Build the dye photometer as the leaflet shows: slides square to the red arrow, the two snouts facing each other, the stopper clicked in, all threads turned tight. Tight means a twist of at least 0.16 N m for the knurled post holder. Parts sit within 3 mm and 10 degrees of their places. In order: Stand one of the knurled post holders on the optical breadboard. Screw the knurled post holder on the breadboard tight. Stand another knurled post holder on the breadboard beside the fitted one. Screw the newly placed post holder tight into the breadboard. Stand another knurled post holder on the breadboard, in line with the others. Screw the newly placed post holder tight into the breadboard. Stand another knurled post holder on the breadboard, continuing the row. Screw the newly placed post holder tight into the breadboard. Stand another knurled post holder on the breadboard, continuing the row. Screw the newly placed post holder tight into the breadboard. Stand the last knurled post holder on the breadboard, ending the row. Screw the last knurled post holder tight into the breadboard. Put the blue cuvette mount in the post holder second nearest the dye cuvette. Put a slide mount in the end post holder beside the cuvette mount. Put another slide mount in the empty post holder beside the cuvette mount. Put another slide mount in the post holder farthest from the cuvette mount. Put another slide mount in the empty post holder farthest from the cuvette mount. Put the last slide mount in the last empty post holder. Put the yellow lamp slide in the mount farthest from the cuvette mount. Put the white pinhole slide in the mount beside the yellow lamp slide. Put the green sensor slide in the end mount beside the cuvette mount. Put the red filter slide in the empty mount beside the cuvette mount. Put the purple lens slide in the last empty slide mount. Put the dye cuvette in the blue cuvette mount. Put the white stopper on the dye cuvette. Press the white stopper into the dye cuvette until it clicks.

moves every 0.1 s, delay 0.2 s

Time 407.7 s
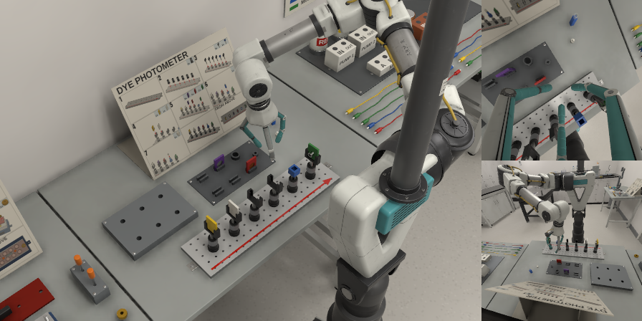C548 R517823550512599511589494454048t500470699i526515700m473515700e587717567

R480519506493525510500
R490511503496514506500
hold
hold
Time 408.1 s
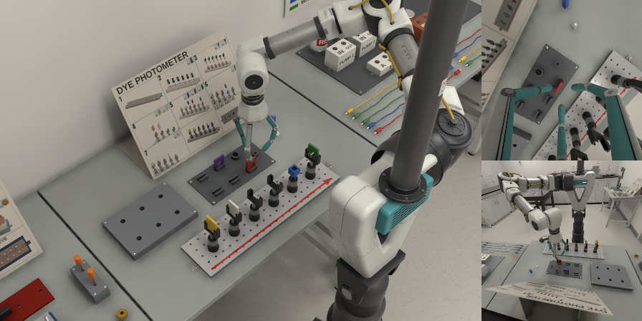C548 R509829552501600500569499428048t500470699i526515700m473515700e589724569

R499499498
hold
R500501498t500503500i497499500m503499500
R500509498t500505500i495498500m505498500
R500517498t500505500i495498500
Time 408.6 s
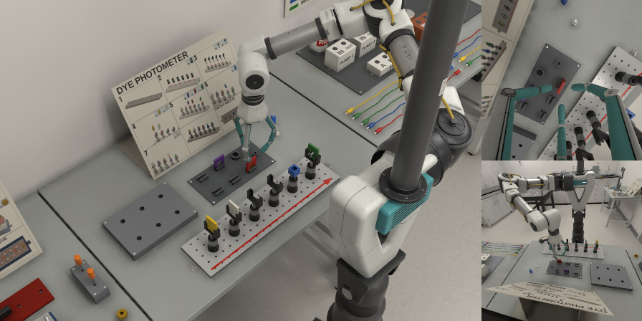C548 R508830552500600500568500427047t500471699i526515700m474515700e590725569

R499523498t500505500i496497500m504497500
R499523498t500502499i497498499m503498499
R500521498t500507498i492495497m509495497
R500518499t500501500i498499500m502499500
